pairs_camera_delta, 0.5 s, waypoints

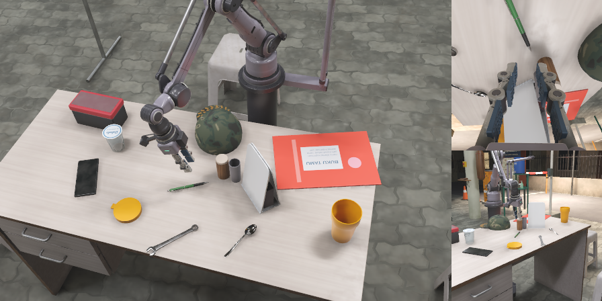R -119 38 1432, 36 58 73, 17 -81 56, 27. Camera 1228, -7 -65 -76

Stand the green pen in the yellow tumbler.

position x=-58 y=+61 z=+49 rotation rx=-6.4 ry=-11.1 rz=-19.2
